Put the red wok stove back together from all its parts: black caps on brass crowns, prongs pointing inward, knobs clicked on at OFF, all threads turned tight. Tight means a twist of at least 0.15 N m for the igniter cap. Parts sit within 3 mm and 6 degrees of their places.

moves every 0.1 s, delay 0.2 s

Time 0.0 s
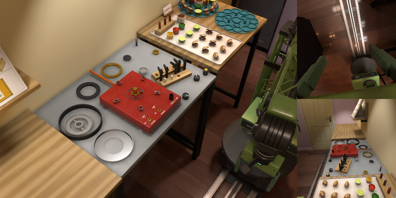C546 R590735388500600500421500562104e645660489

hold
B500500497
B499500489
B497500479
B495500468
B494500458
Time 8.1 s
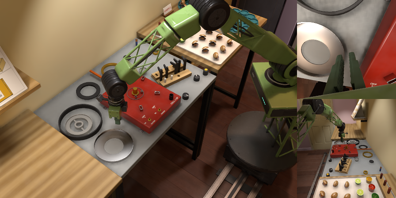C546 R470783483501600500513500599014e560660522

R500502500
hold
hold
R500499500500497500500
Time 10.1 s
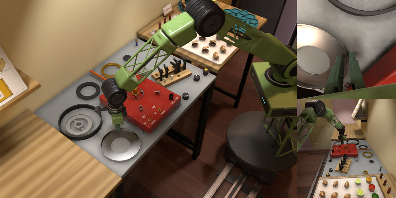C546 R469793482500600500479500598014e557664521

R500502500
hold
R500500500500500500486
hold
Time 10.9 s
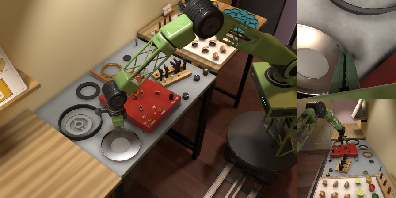C546 R469795482500600500479500598002e556666520

hold
hold
R500490500
R501479502500501500500
R504468507500503500500
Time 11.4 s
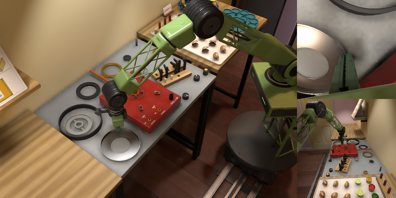C546 R469795482500600500479500598002e556666520

R506462514499505499500
R511461523499509499500
R515464530500512500500
R518470535500513500500
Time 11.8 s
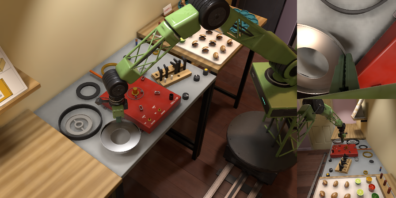C546 R470783486500600500483500599002e561658524

R520476539500515500500
R521482542500516499500
R522485542500517499500
R521490544500517500500
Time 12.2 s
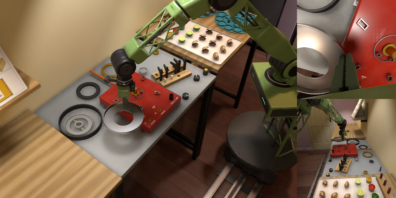C546 R479768503500600500507500600002e570644535

R522493544500517500500
R522497544500517500500
R522501544500517500500
R522506544499517500500
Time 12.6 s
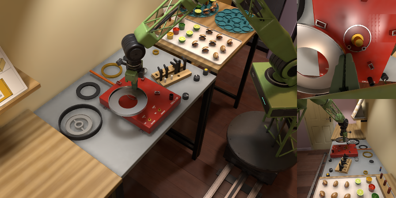C546 R489765523500600500533500594002e578634546

R521512542499516499500
R517517534500513499500
R512521524501509500500
R507520514501505500500
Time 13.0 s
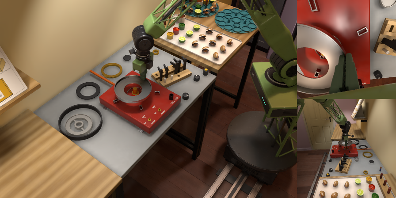C546 R498768542500600499556500583002e583628557

R503515506500502500500
R501507501
R500501500
hold
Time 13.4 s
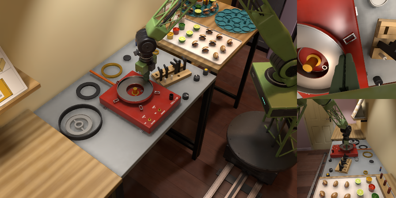C546 R501776547501600500562499579002e580630560

hold
R500504499499500502500
R500508499
R500510499500500501500
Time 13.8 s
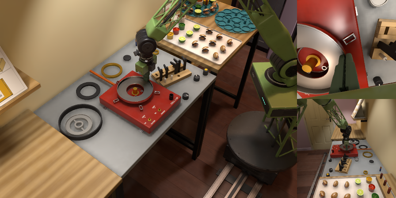C546 R501777547500600500562500579002e580630560

R499510499500500501500
R500509500
R500506500
hold
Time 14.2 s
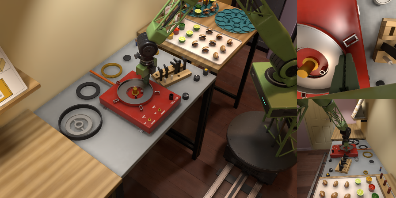C546 R501781547498600500562501579002e578631559

R500501500
hold
hold
R500501500501500500510
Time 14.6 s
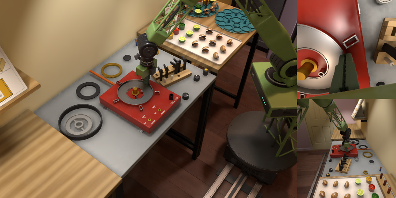C546 R501782547499600499562501579002e577632559

R500501500501500500507
hold
R500500500500500501500
hold
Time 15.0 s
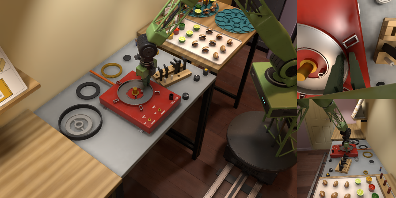C546 R501783547499600500562501579013e577632559

hold
R500490501
R503480502500501500518
R512474506500505500500
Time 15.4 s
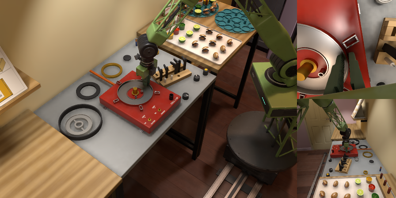C546 R501782547498600500562501579013e577632559

R521472510500509499500
R532474515500513499500
R539481519500516499500
R537493519500515499500
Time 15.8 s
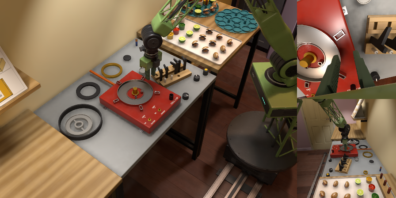C546 R508770550499600500569501572031e586625561

R531505515500513499500
R522517510500509499500
R514522507500505499500
R507522503500503499500
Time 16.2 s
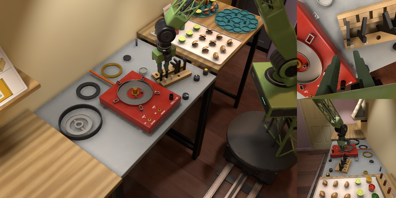C546 R523769557499600500583500556031e597618566

R502516501
R500509500
hold
hold
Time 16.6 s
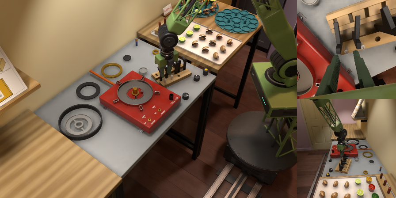C546 R526778559500600500585500552031e593620566

hold
R500507500
R500515500
R499520500
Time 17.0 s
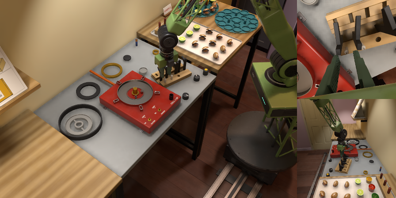C546 R526778559500600500585500553031e592620566

R500520500
R500516500
R501510500
hold
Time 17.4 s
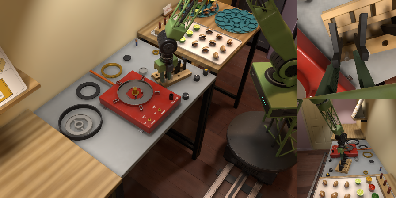C546 R526787559500600500585500553031e586624566

R500501499
R500500500500499500469
R500500500
hold
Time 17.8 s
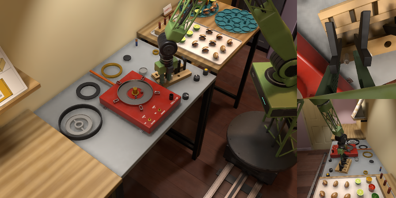C546 R526788558500600500585500553031e585626565

hold
hold
hold
hold
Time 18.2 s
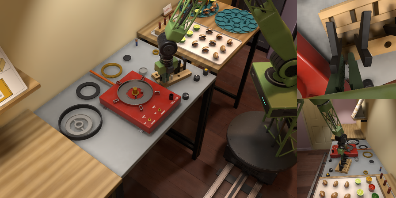C546 R526788559500600500585500553010e585626565

hold
R500491500
R499480500
R498467498
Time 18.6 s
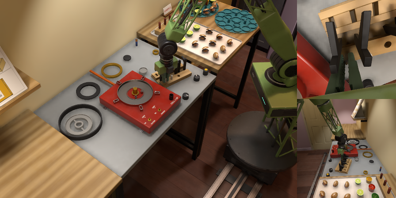C546 R526788559500600500585500553010e585626565

R494459495500501500500
R488456487500502500500
R480461480500503500500
R472470473500504500500
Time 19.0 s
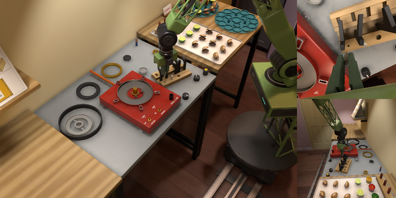C546 R524772557500600500585500552010e594620566

R467477467500504500500
R463487463500505500500
R462496462499505500500
R462505462499505500500
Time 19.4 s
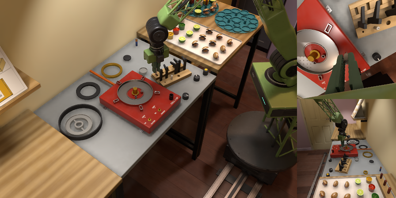C546 R511759544500600501588499547010e596619561

R463512463500505500500
R468520468500504501500
R475525475500503501500
R485522486500502501500
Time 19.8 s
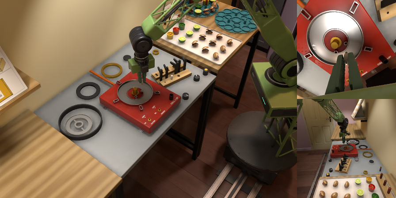C546 R494763527501600500592499540010e584628551

R493517494
R499508499499501500500
hold
R500501500500500500500
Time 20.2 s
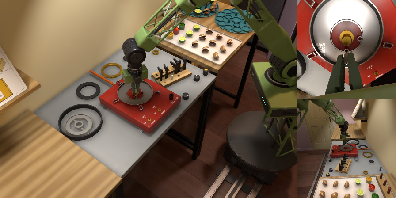C546 R489771522500600500593499538010e576636546

R500500500
R500501500
R500504500
R500508500
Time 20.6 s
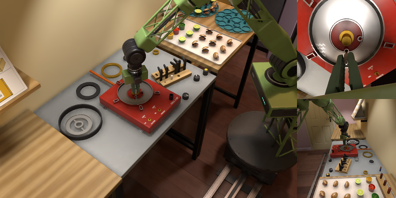C546 R489772522501600500593499537010e575636546

R500510500499500501500
R500510500
R500510500500500500500
R500512500
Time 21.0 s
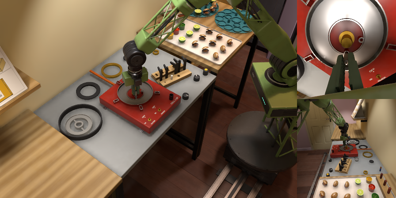C546 R489775522500600499593500537010e574637546

R500512500
R500511500
R500511500
hold
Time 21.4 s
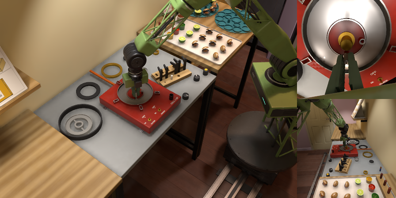C546 R489777522500600500593500537010e573638545

hold
R500508500
R500504500
R500502500
R500499500
hold
hold
R500499500500500500511
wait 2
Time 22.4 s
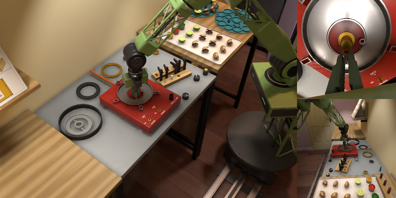C546 R489777522500600500593500537010e573638546

hold
hold
hold
R500491500
R501482501
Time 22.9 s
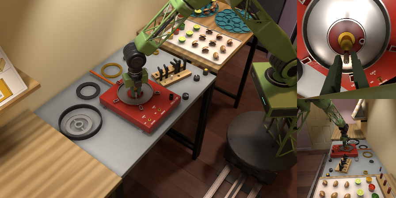C546 R489777522500600500593500537021e573638546

R505476505500499500500
R511476511500496500510
R521476520500493500500
R530478528500490500500
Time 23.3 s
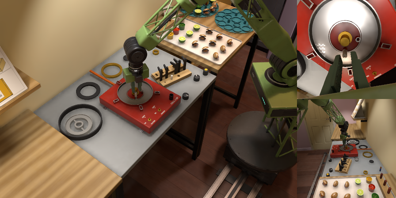C546 R490770523500600500593500538021e577635547

R536484533500488500500
R537489535500488500500
R538494535500488499500
R539498536501487499500
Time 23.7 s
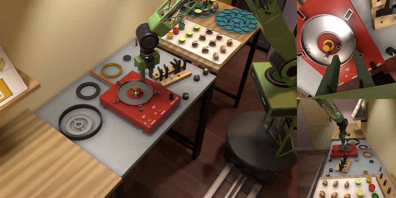C546 R504761536499600499585501553031e589624555

R538504536501487500500
R538509535500488500500
R535516533500488499500
R531522530501489499500
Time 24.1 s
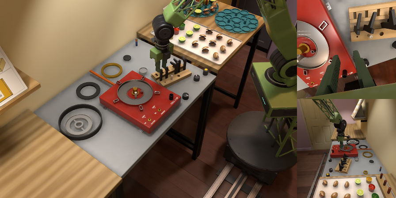C546 R521761552499600499573501568031e601616563

R524528522501493499500
R516530514500496499500
R507526507500498500500
R502518502
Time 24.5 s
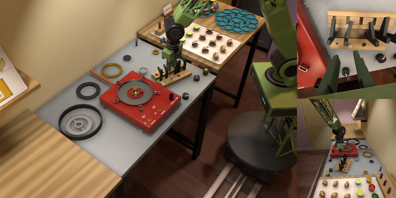C546 R534771563500600500563500578031e602614569

R501509499
R500503500
hold
hold
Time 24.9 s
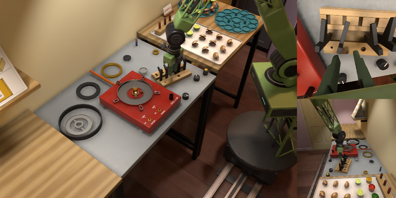C546 R535778564500600500562500579031e597617570

R500507500
R500514500
R500519500
R500519500
